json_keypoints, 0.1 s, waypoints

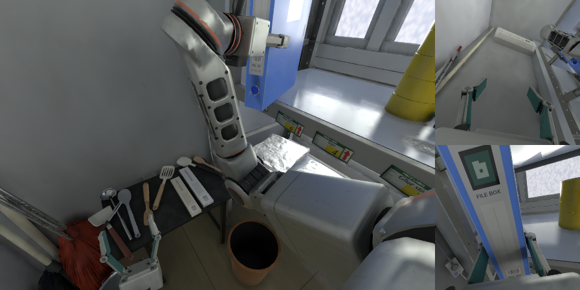R 592 -440 1176, 31 -94 -14, -95 -31 0, 54. L 583 6 768, 52 -8 85, -16 -99 0, 104. Head -33 36. Camera 227 -48 1238, 68 -44 -59, -54 -84 0
{"right": {"points": [554.9, -327.0, 1192.1, 627.0, -428.5, 1175.6, 556.4, -451.5, 1175.8]}, "left": {"points": [521.0, 15.2, 665.4, 573.1, -55.7, 768.0, 592.6, 67.1, 767.5]}, "head": [-0.576, 0.629]}

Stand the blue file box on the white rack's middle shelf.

{"right": {"points": [566.7, -389.6, 1195.7, 617.2, -501.7, 1175.4, 551.2, -511.6, 1176.0]}, "left": {"points": [520.2, 15.3, 665.6, 572.4, -55.4, 768.3, 593.4, 67.2, 766.7]}, "head": [-0.590, 0.638]}
